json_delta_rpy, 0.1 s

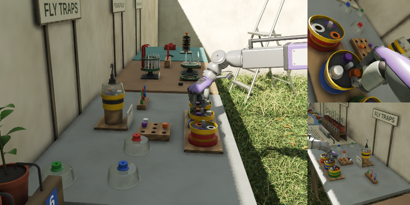R 684 -216 85, 1 0 -100, 87 50 1, 4, tips 15 30 121, 16 66 123, 7 32 70, -7 28 65, -16 31 56. Base. Camera 822 1071 521, 4 -95 -30, -100 -4 0

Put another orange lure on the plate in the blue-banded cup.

{"arm": {"position": {"x": -0.2, "y": 0.2, "z": 1.1}, "grip": 0.11, "thumb": {"thumb_x": 0.0, "thumb_y": -2.2, "thumb_z": 0.0}, "index": {"index_x": -0.5, "index_y": 2.1, "index_z": 0.5}, "middle": {"middle_x": 0.1, "middle_y": 0.6, "middle_z": 4.1}, "ring": {"ring_x": -0.3, "ring_y": 0.6, "ring_z": 2.2}, "little": {"little_x": -1.0, "little_y": -0.1, "little_z": 2.4}}}
